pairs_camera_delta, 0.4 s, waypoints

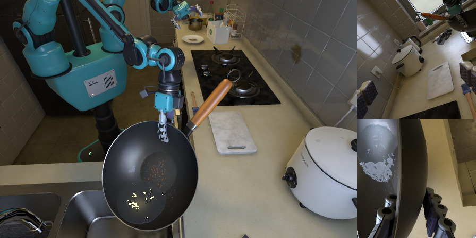R -44 64 655, -8 92 38, 44 -31 84, 21. L 58 -494 981, 31 73 -61, -88 46 11, 116. Camera 656, 1 -74 -67

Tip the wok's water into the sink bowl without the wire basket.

R: position x=-11 y=-12 z=-34 rotation rx=+9.5 ry=+4.2 rz=-5.2 grip=-21 | L: position x=+0 y=-1 z=+0
